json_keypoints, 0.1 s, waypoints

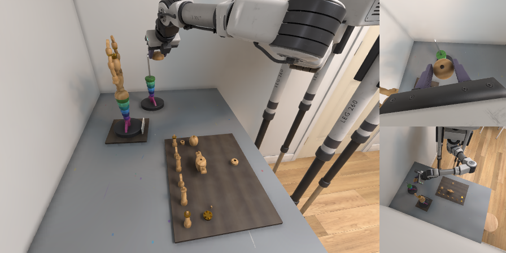R 660 -335 285, 3 -71 -70, -100 -6 1, 49. Base. Camera 867 400 495, -35 -72 -60, -91 42 3
{"arm": {"points": [656.1, -249.5, 369.2, 694.2, -332.6, 284.2, 625.7, -336.5, 285.0]}, "base": [0.0, 0.0, 0.000]}

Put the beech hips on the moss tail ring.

{"arm": {"points": [660.4, -286.0, 383.1, 695.7, -369.5, 298.7, 634.8, -373.4, 299.2]}, "base": [-0.1, 0.2, 0.000]}
